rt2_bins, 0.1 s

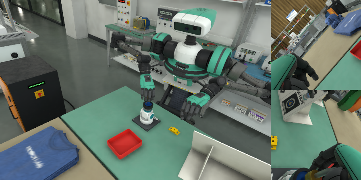R 419 -39 183, 0 1 -100, 64 77 0, 16, tips 12 31 124, 23 63 125, 4 62 125, -12 58 122, -28 60 110. L 490 209 227, 41 -1 -91, -85 37 -38, 19, tips 15 -23 124, 15 -71 125, 6 -43 74, -10 -40 66, -22 -40 59. Base. Camera 1130 367 763, -68 -48 -55, -60 80 5

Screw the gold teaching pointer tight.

0 128 128 128 128 128 128 211 129 127 128 128 128 128 129 129 128 128 129 128 128 128 128 128 128 128 128 128 128 204 128 128 128 128 128 128 128 128 128 128 128 128 128 128 128 128 128 128
